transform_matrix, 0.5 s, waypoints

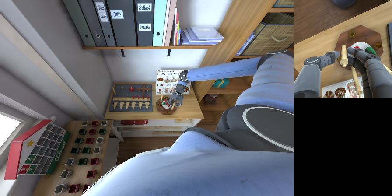R 524 -514 120, -1 0 -100, 75 66 -1, 19, tips 0 -22 177, 15 20 178, -15 20 178. Base. Head -23 53. Camera 123 -39 979, 55 -23 -80, -39 -92 0
matrix: -0.662 0.749 -0.013 0.524 0.749 0.662 0.000 -0.514 0.009 -0.010 -1.000 0.120; gripper: 0.019; thumb: 0.000 -0.022 0.177; index: 0.015 0.020 0.178; middle: -0.015 0.020 0.178
base: 0.000 0.000 0.000
head: -0.403 0.926

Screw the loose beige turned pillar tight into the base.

matrix: -0.992 -0.129 -0.010 0.526 -0.129 0.992 -0.008 -0.515 0.011 -0.006 -1.000 0.121; gripper: 0.020
head: -0.401 0.925
